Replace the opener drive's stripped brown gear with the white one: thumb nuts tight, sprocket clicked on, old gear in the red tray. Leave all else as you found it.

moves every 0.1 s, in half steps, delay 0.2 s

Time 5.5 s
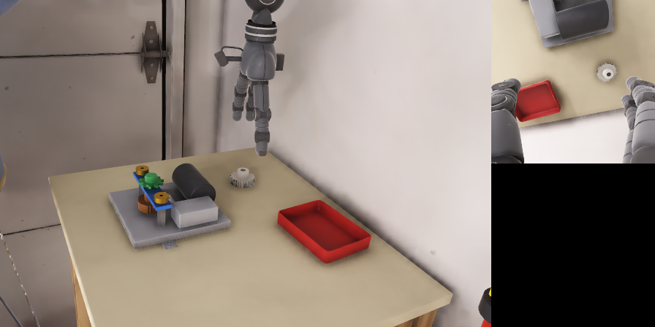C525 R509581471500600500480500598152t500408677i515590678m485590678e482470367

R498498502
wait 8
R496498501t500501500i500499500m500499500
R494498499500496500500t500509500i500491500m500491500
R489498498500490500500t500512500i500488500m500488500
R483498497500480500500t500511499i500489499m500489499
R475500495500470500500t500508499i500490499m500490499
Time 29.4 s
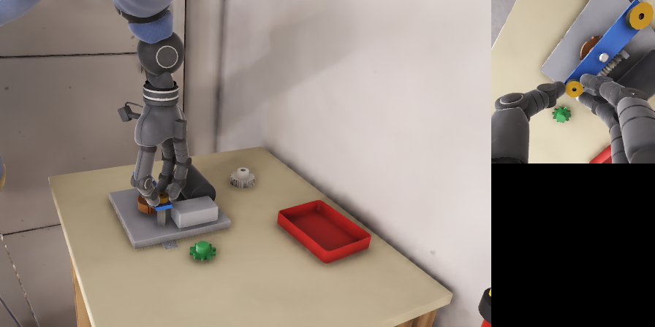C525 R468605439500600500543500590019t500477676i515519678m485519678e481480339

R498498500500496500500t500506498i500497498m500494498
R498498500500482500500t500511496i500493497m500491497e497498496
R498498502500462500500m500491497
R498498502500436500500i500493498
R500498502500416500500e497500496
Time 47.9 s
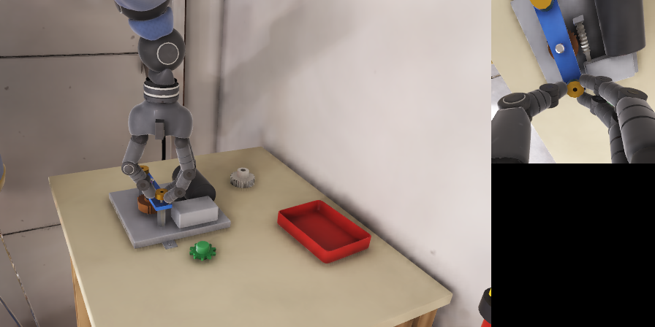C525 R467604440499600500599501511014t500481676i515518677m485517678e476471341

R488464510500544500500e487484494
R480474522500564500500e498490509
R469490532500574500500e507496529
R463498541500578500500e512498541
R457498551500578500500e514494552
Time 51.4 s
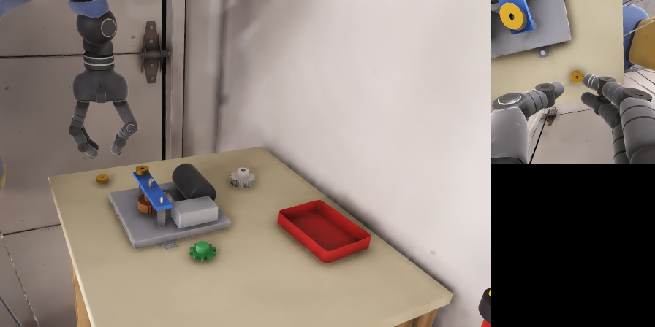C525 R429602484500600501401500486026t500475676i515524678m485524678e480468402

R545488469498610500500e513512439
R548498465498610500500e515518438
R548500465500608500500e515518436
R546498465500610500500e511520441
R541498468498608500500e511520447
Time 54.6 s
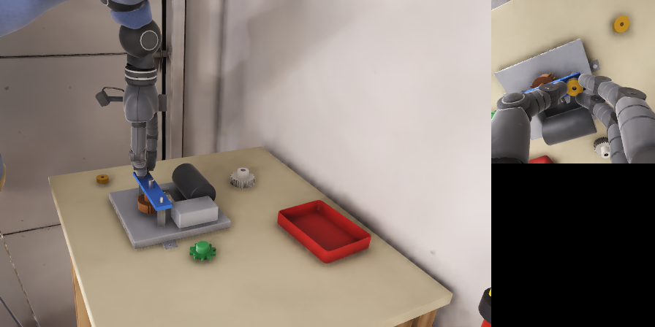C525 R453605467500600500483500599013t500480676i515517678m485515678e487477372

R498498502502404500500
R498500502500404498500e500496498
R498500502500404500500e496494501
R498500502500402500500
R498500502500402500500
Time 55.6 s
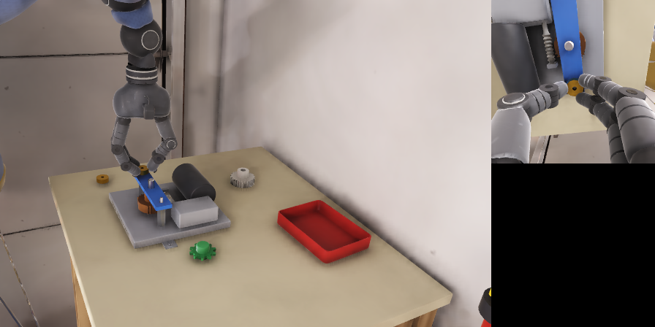C525 R453605467500600500408500460013t500481676i515517678m485515678e484472373

R498500500500404500500
R498500500500402498500e494492503
R498500500500402498500
R498500500500404500500e496494499
R498500500500406500500
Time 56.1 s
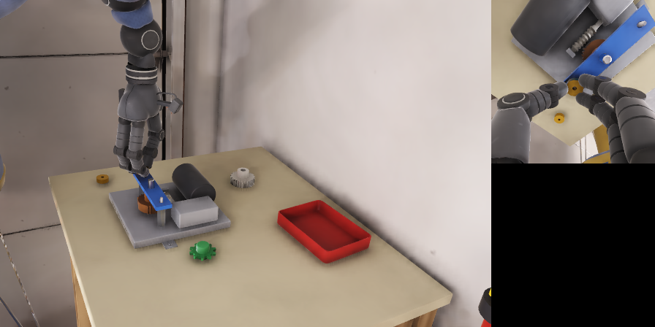C525 R453605468500600500475500403013t500481676i515517678m485515678e483470374

R498500500502404500500e496494499
R498500500502402500500
R498500500500404500500e496494499
R500500502500404500500
R498500502500404498500e496494499
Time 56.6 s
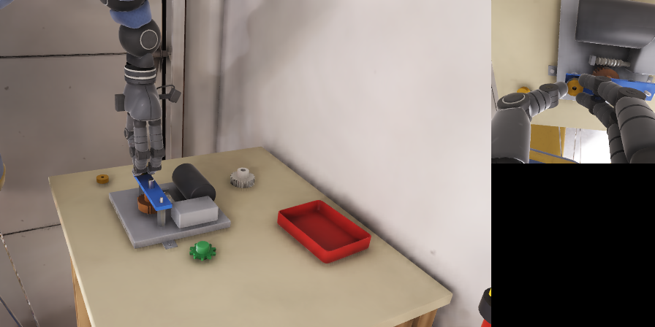C525 R452605467500600500560500420013t500481676i515517678m485515678e481467374

R498500500502402498500
R498500502502404500500e495494497
R500500502500420500500t500508497i500493497m500492497
R498500502500444500500t500499500i500499500m500499500
R498500502500468500500t500499500i500502500m500502500
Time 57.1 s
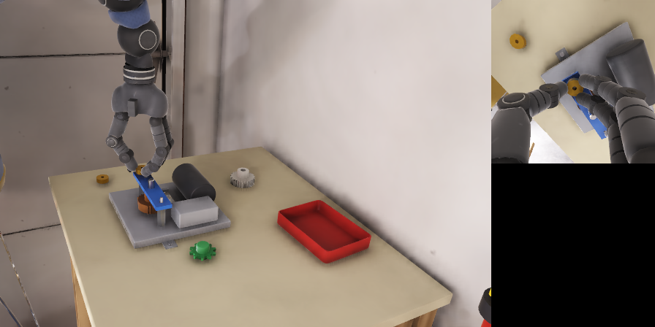C525 R452605467500600500600500498013t500481676i515517678m485515678e479465375

R498500502500488500500t500498500i500503500m500503500
Rt500497500i500504500m500504500
Rt500496500i500505500m500507500
Rt500496500m500508500
R496498503500504500500t500499500m500504500
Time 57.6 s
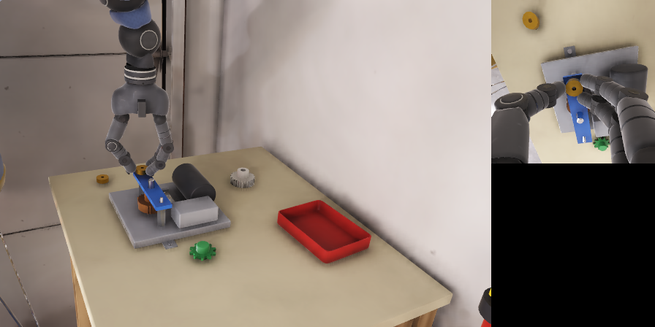C525 R453605467500600500597500526020t500477676i515520678m485518678e479465375

R496498503500518500500
R498496502500538500500e502502498
R498496502500566500500
R496496503500586500500e504510497
R498498502498594500500
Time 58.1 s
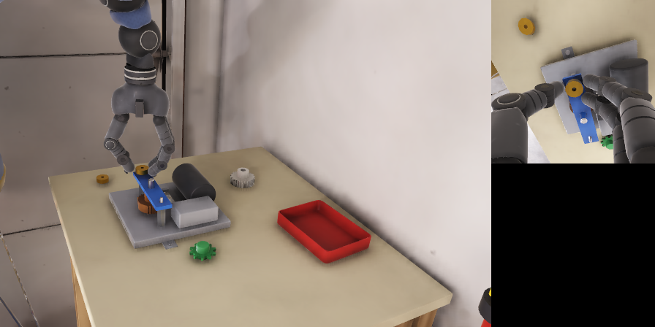C525 R453605467500600500599500511027t500475676i515524678m485524678e479465375

R498498502498596498500e507510497
R498498502500596498500
R498498502500596500500e507510495
R498498502500596500500
R498498502500596500500
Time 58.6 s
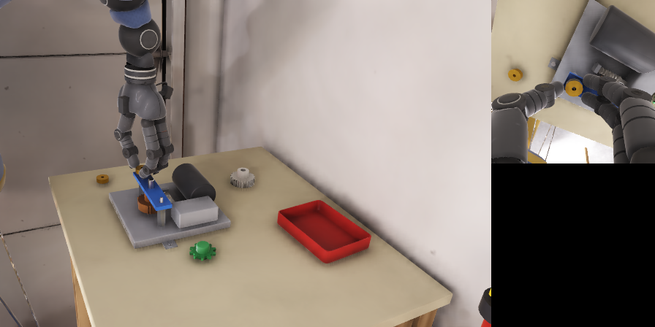C525 R453605467500600500573500432027t500475676i515524678m485524678e480467375

R500498502500596500500e505512495
R500498502498596500500
R498498502498596500500
R498498502500596500500e507512493
R500498500500596500500
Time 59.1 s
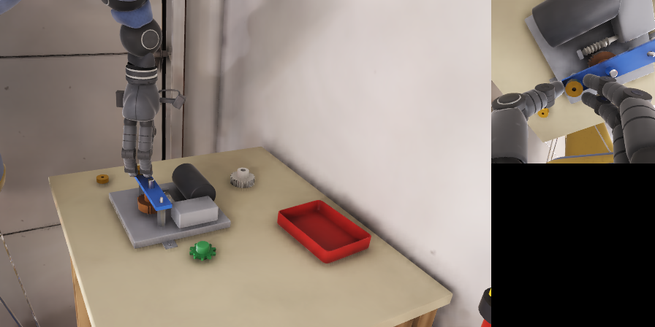C525 R453604467500600500492500400027t500475676i515524678m485524678e482469374

R500498500500596500500e507510493
R500500500498596500500
R498500500498596500500e506510497
R496498501500596500500
R496496501500596498500
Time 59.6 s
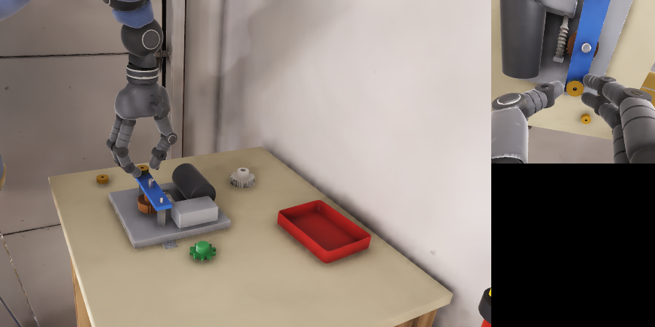C525 R454604467500600500417500445027t500475676i515524678m485524678e484472373

R498498498498596500500e506510497
R498500500498596500500
R498498500500596500500
R496498501500594500500e505510493
R496498499500596500500
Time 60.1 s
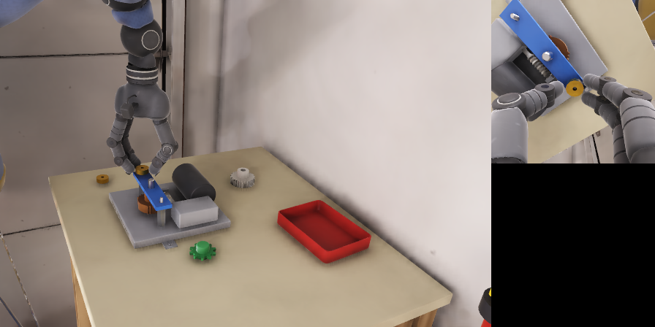C525 R453605467500600500405500532027t500475676i515524678m485524678e485474372

R496498501498596500500e505508495
R496498501498596500500
R496498501500598500500e505510495
R496500501500596500500
R496500501500582500500t500505500i500495500m500495500
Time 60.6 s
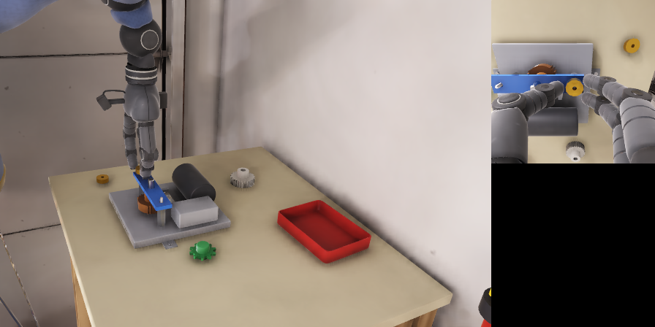C525 R453604467500600500466500594027t500475676i515524678m485524678e486476372

R496500503500556500500
R498500502500530500500t500505500i500495500m500495500e500502498
R498498502500512500500t500499500i500495500m500495500
R496498503i500499500m500495500
R496498503500500500500t500502500m500499500
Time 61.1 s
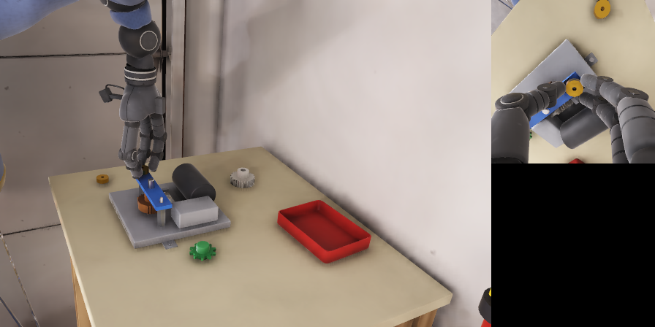C525 R453605466500600500528500596020t500478677i515520678m485520678e487478372

R498498500t500508497i500496498m500497498
R498498500500490500500t500512496i500493497m500494497
R498498500500474500500t500512496i500492497m500493497
R498498502500450500500
R498498502500424500500i500492497e498496498
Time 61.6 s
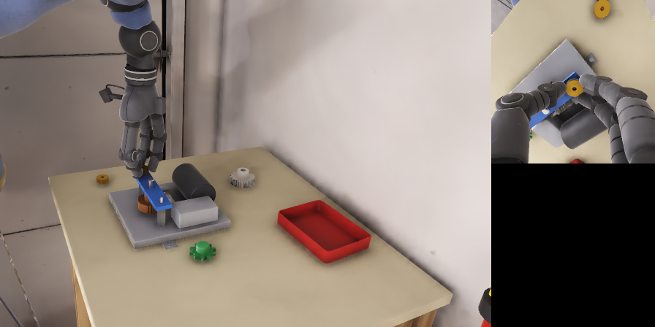C525 R453605466500600500524500597016t500479676i515518678m485517678e487477371

R498498502500410498500t500511496i500491497m500492497
R498498502500406498500t500513495i500490496m500491497e496494499
R498496502500404500500t500514494i500489496m500490496
R498496502500404500500e497494496
R498498502500402500500t500514495
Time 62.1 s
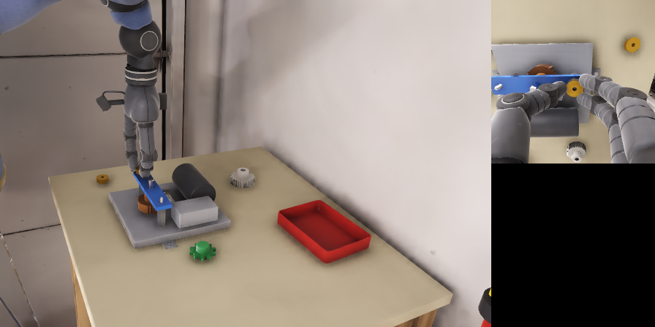C525 R453605467500600500451500587015t500479676i515518678m485517677e486476372

R498496502500404500500e496492499
R498496502500404500500
R496498503502404500500e493494497
R496496503502404500500
R498496502500404498500
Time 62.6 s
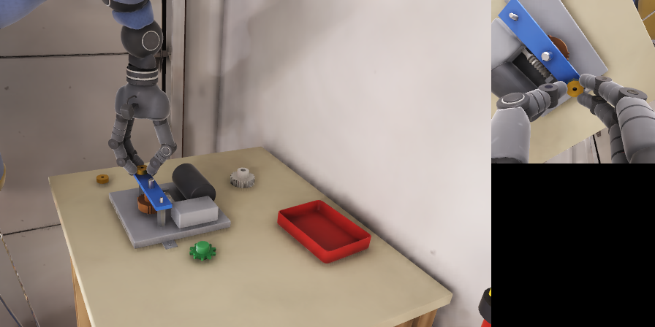C525 R453605467500600500401500515015t500480676i515518678m485517677e485474373

R496498503500404498500e496494501
R496496503500404500500
R496496501500404500500e495492497
R498498500500402500500
R496496501500404500500e496492499
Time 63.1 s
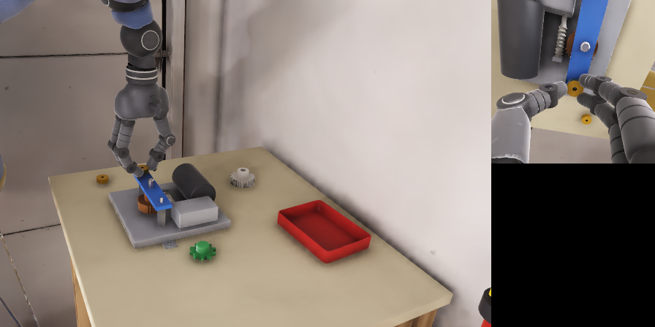C525 R453605467500600500427500432015t500480676i515518678m485517677e484472373

R498496500500404500500
R498498500502404500500e493492497
R498496500502404500500
R498496500500402498500
R498498500500404498500e496494499
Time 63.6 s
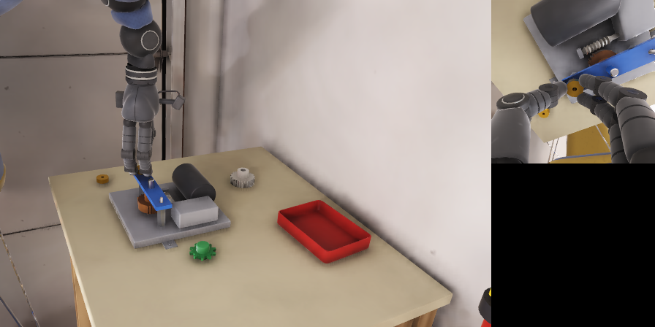C525 R453605468499600500508500400015t500480676i515518678m485517677e482469374

R498496500500404500500
R498496500500404500500e493492495
R498496500500404500500
R498496500500404500500e495492497
R500496500502404500500
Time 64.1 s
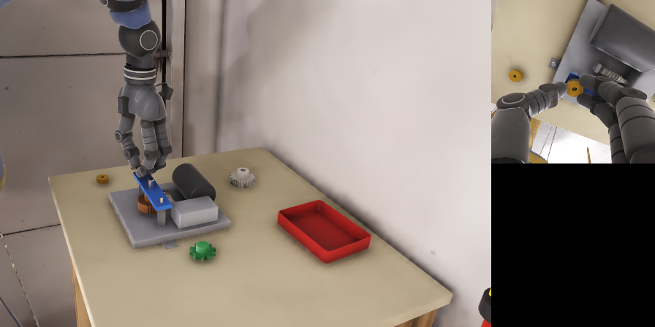C525 R452605467500600500583500445015t500480676i515518678m485517677e480467375

R498496500502406500500t500511496i500491497m500493498e493492497
R498496502500428498500t500504498i500497499m500497499
R498496502500454498500t500499500i500501500m500501500
R498498502500476500500t500498500i500502500m500502500
Rt500497500i500503500m500503500
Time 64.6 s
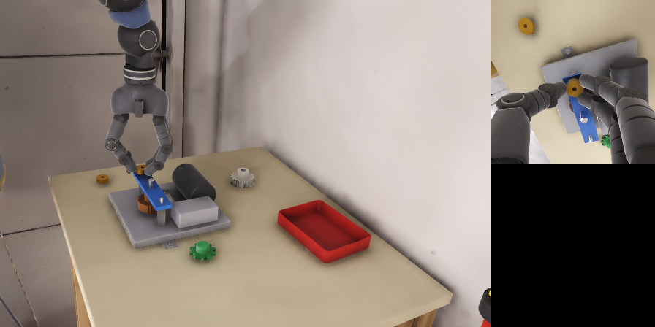C525 R452605467500600500598500520016t500479676i515518678m485517678e479464375

Rt500497500i500503500m500504500
hold
R498498502500502500500
R498496502500516500500i500502500m500502500
R496496501500536500500
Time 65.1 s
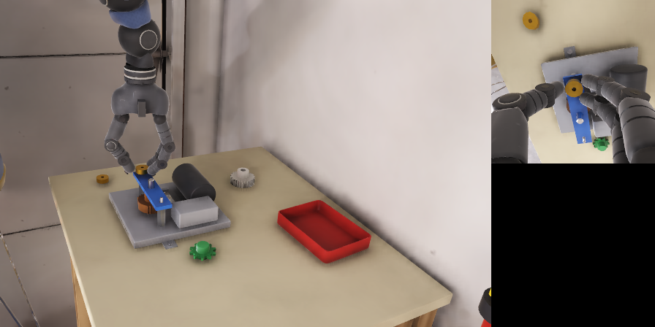C525 R452605467500600500597500526024t500475677i515522678m485522678e479464375

R496498501500562500500e501504496
R498498502500584500500m500501500
R499496504498592500500
R499498504498594500500e508512499
R498498502500596500500
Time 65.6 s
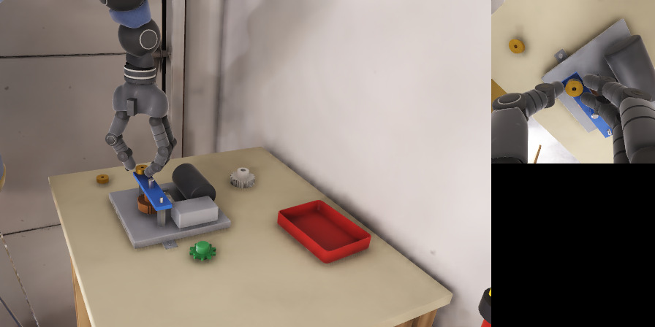C525 R452604467500600500597500474026t500475677i515524678m485523678e479465375

R498498502500596498500e507510495
R498498502500596500500
R498498502498596500500e507510497
R500498500498596500500
R498498502500596500500e507510495
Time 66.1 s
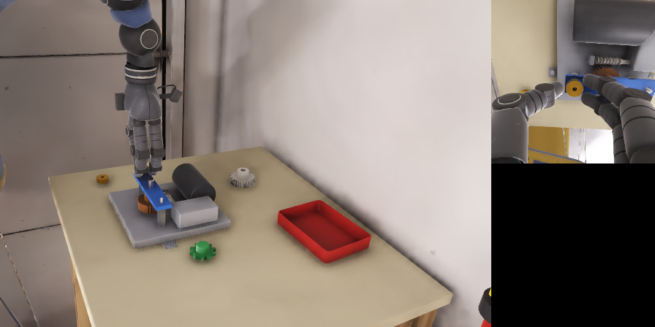C525 R453604468500600500540501408026t500475677i515524678m485524678e481468374

R498498502500596500500
R500498502500596500500
R500500500498596500500e505510495
R500498500498596500500
R498498500498596498500
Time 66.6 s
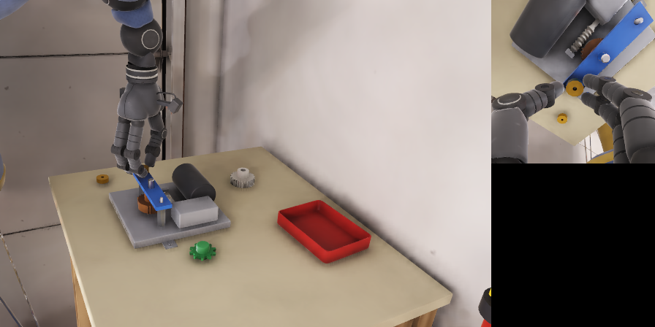C525 R453604467499600501452500412026t500475677i515524678m485524678e483471373

R498498500500596498500e507510495
R498498500500596500500
R498498500500596500500e507510493
R498500500498596500500
R496498501498598500500e505510495
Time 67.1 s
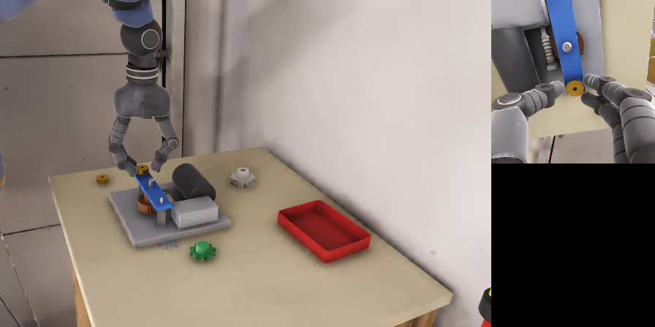C525 R453604467500600500402500483026t500475677i515524678m485524678e484472372

R496498501500596500500
R496498499500596500500e506510491
R496498499500596500500
R496498501498596500500e507510495
R496500501498596500500
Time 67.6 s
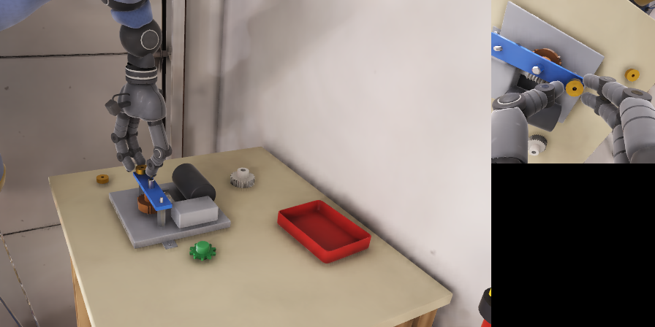C525 R453604467500600500426500567026t500475677i515524678m485524678e486475372

R496498501500598500500e505510495
R496500501500596500500
R496500501500586500500t500505500i500495500m500496500
R496500503500562500500e503508495
R498498502500536500500t500505500i500495500m500496500
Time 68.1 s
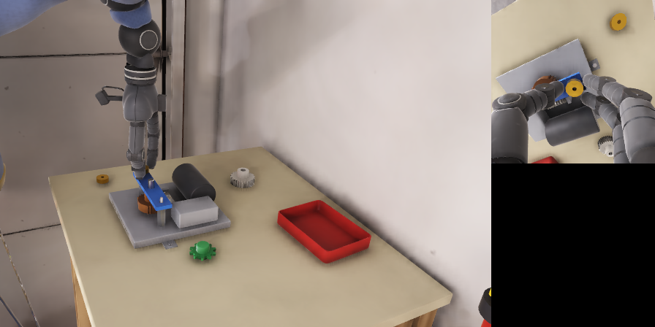C525 R453605466500600500513500599025t500476677i515523678m485523678e488478372

Rt500500499i500500499m500496500
R498498502500504500500i500501500m500496501
Rm500499501
Rt500507498i500496499m500498499
R496498501500492500500t500511497i500492498m500496497
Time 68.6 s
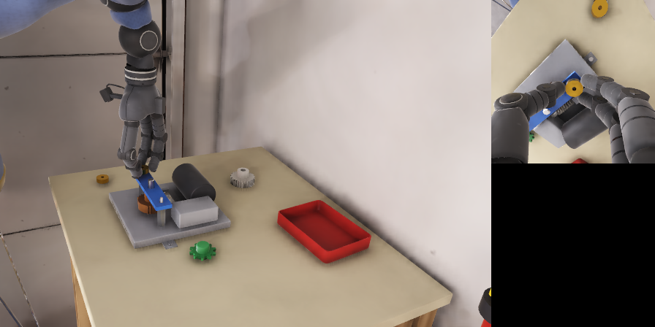C525 R453605467500600500530500596020t500477676i515521678m485518679e487478371

R496498501500476500500t500508498i500494498m500497498
R498498502500456500500t500508498i500494498m500496498
R498498502500430500500t500509497i500493498m500494498e496494499
R498498502500410498500t500510497i500492498m500493498
R498498502500406498500t500512496i500491497m500492497
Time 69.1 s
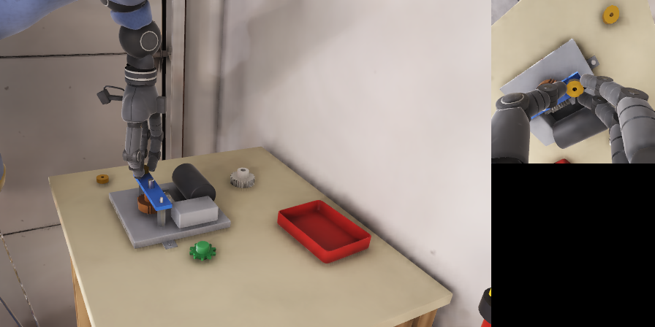C525 R453605466500600500505500600017t500479676i515519678m485518677e488478371

R498496502500404500500t500513495i500490497m500491497e497496496
R498498502500404500500
R499498504500404500500t500513495e495494497
R499496504500404500500
R498496502500404500500e495492497
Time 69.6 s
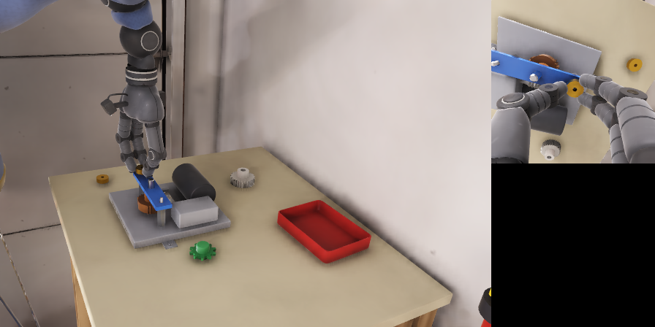C525 R453605467500600500426500567015t500480676i515518678m485517677e486476372

R498498502502402500500
R496498503502402500500e494492499
R496496503500404498500
R496496503500404498500
R496498503500402500500e497496496
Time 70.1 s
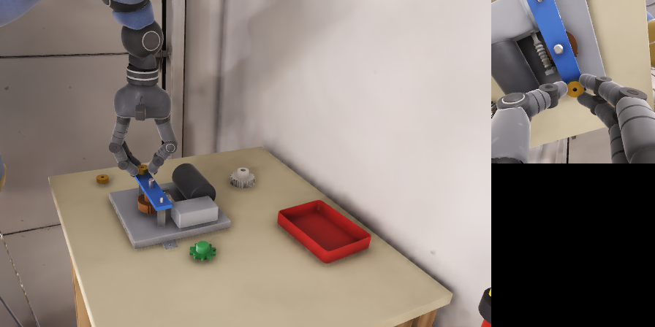C525 R454605467500600500401500483015t500480676i515518678m485518678e485473372

R496498503500404500500
R496496503500404500500e496492499
R496496501500404500500
R496498501502404500500e495494497
R496496501502402500500
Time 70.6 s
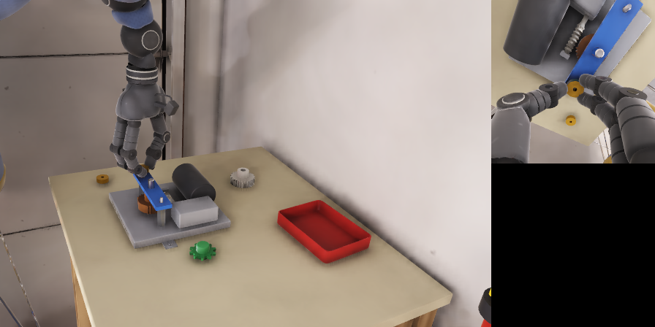C525 R453605468500600500452500412015t500480676i515518678m485518678e483471374

R496496501500404500500e495494497
R496498501500404500500
R496496501500404500500e495492497
R498496500502402500500
R498498500502404500500e493492497
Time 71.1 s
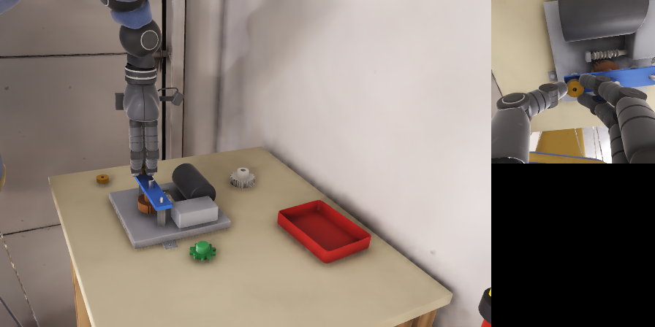C525 R453605468500600500540500408015t500480676i515518678m485517678e482469375

R498496498500404500500
R498496500500404498500
R498498500500406500500e495494497
R500496500500406500500t500511496
R500496500500424500500t500505498i500496498m500496498
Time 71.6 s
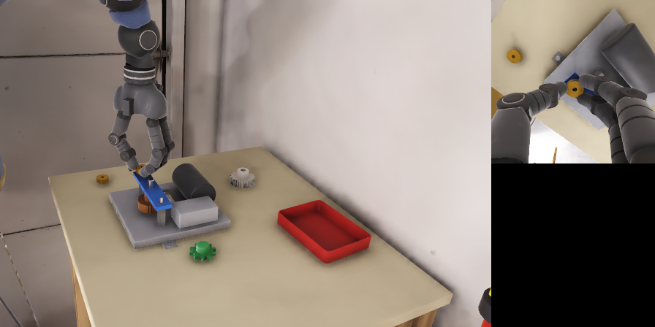C525 R452605467500600500597500475015t500480676i515518678m485517678e480466375

R498498500500448500500t500499500i500501500m500501500e497496496
R498498502500472500500t500499500i500502500m500502500
Rt500498500i500503500m500503500
Rt500497500i500504500m500504500
Ri500503500
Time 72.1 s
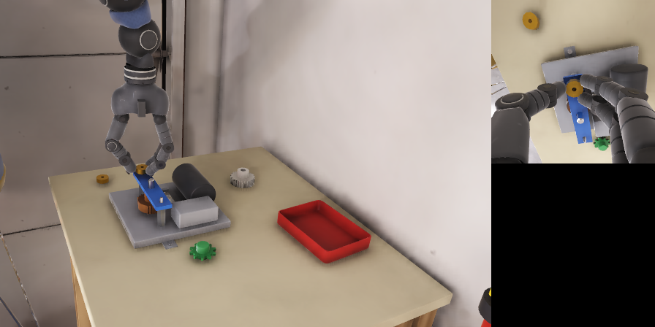C525 R452605467500600500596500526019t500478677i515519678m485519678e478464375

Ri500502500
R498496500500512500500i500502500m500502500
R498496500500530500500
R496496503500556500500
R497498505500580500500e506508497
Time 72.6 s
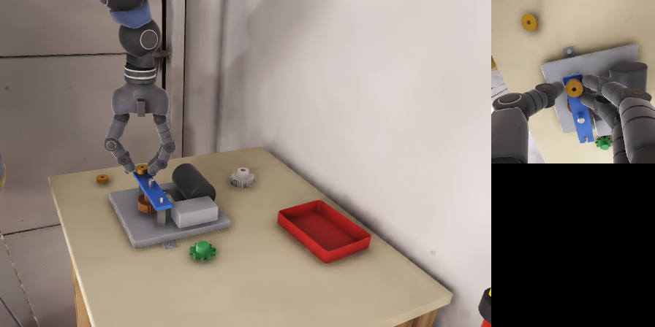C525 R453604467500600500598500520025t500475677i515523678m485523678e478464375

R499498504500594498500
R498496502500596498500
R498498502500594500500e509512494
R498498502500594500500t500499500
R498498502498596500500e507510495
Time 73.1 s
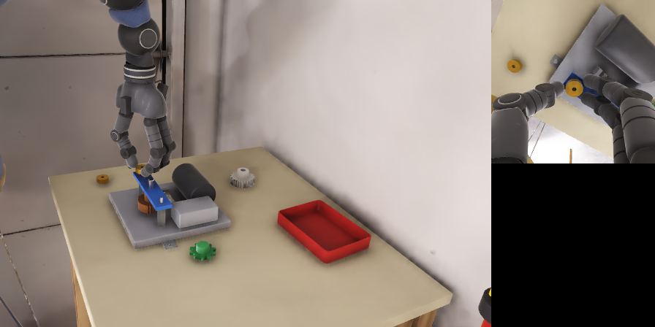C525 R452604467500600500583500445026t500475677i515524678m485523678e480466375

R498498502498598500500
R500498502500598500500e507512493
R500498502500596500500
R498500500500596500500e509512494
R498500502500596500500
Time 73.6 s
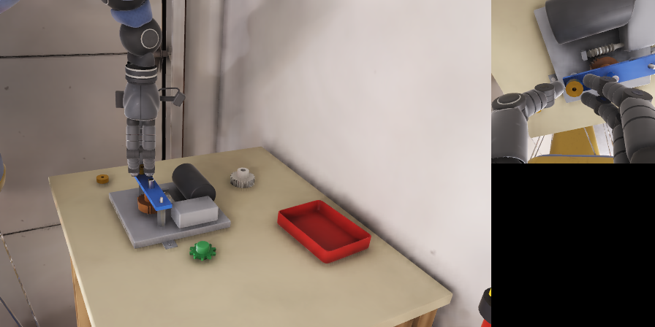C525 R453604467500600500508500400027t500474677i515524678m485523678e482468374

R498498502500594500500e507512493
R500498500498596500500
R500498498498598500500e505510495
R498498500500596500500
R498498500500596500500
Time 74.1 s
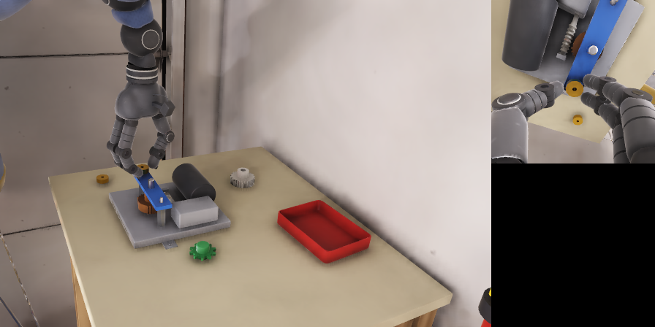C525 R453604467500600500427500432027t500474677i515524678m485523678e483471373

R498498500498596500500e506510497
R498498500498596500500
R496498501498594500500e505508495
R496500499500596500500
R498498500500598498500e505510495
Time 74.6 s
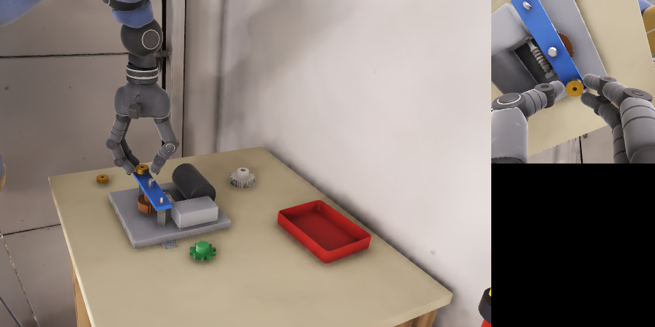C525 R453604467500600500401500515027t500474677i515524678m485523678e485473372

R498498500498596500500
R496498501498596500500e507510495
R496498501500596500500
R496498501500596500500e505508495
R496500501500596500500
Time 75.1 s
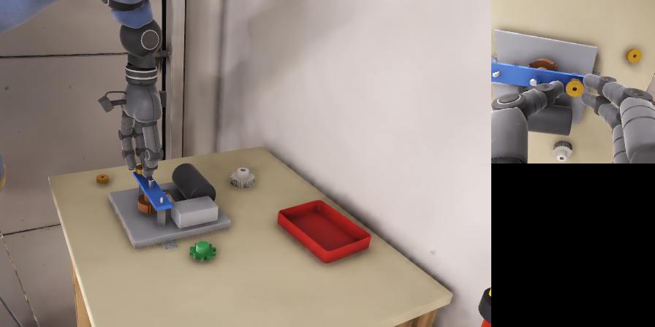C525 R453604467500600500451500587027t500474677i515524678m485523678e486476372

R496500501500590500500t500505500i500495500m500496500
R496500501500566500500e504510497
R496500503498540500500t500505500
R496498503500518500500t500499500i500495500m500496500
R496498503500506500500t500499500i500501500
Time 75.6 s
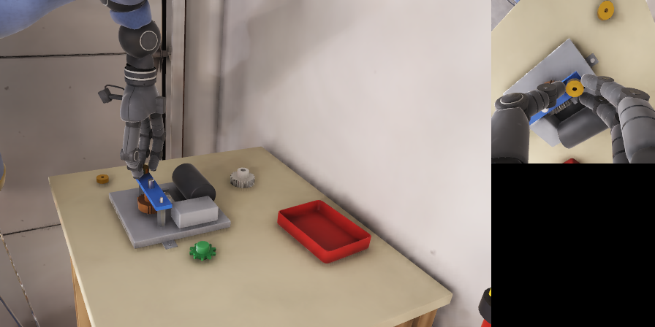C525 R453605466500600500527500596019t500478677i515520678m485520678e488477372

Ri500501500m500496500
Rt500504499i500497499m500499500
R498498500500494500500t500508497i500494498m500496498
R498498500500480500500
R498498500500460500500i500494498m500495498
